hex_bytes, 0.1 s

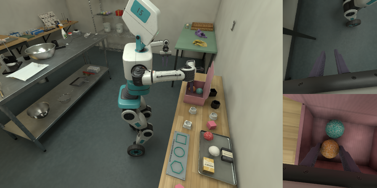R 451 815 1010, 23 97 -8, -34 0 -94, 61. L 257 823 1478, 0 98 -21, -100 -1 -2, 30. Base. Camera 852, -2 65 76, 100 3 0

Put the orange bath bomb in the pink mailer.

7FD8018078008008006EC800800800800800800C49800800800
